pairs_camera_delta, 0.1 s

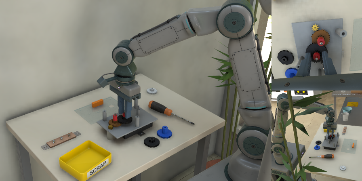R -38 76 1257, -2 87 49, -64 -38 66, 24. Camera 1617, 2 -87 -49

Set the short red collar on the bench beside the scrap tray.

position x=+1 y=+0 z=+0 rotation rx=+0.0 ry=+0.0 rz=+0.1 grip=-24
